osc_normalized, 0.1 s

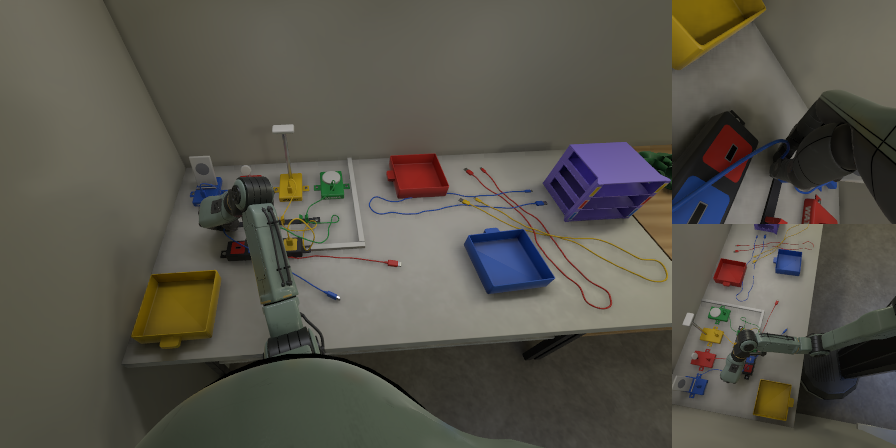R 711 106 23, 39 -11 -91, 31 95 2, 0, tips 21 47 150, 23 64 151, 8 54 76, -13 52 68. Base. Head -17 51. Camera 102 -22 720, 60 -18 -78, -29 -96 0

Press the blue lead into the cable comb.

[-0.001, -0.004, -0.002, 0.000, 0.000, 0.049, 1.00, 0.000, 0.000, 0.000, 0.000, 0.000, 0.000, 0.000, 0.000, 0.000, 0.000, 0.000, 0.000, 0.000, 0.000, 0.000, 0.000, 0.000]
